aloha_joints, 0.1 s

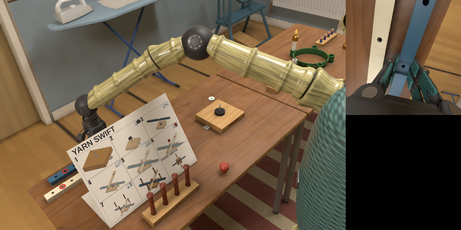R joints 111 8 29 59 -35 -60 142, 969 -123 21, 0 0 -100, 87 -49 0, 30. Torso joints 491. Base. Camera 278 706 959, 30 -73 -61, -94 -32 -9
[1.939, 0.134, 0.505, 1.030, -0.604, -1.054, 2.484, 0.26, 0.491, 0.000, 0.000, 0.000]

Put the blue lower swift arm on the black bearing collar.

[1.991, 0.151, 0.520, 1.061, -0.611, -1.086, 2.494, 0.00, 0.491, 0.000, 0.000, 0.000]
